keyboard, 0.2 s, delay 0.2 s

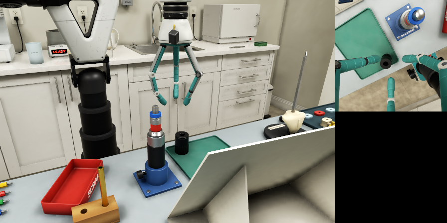R 21 232 616, 1 100 0, -83 1 56, 51, tips 0 -32 199, 27 16 199, -27 16 199. Base. Camera 432, 0 40 92, 100 0 0

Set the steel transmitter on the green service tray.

> a17 r2 s30
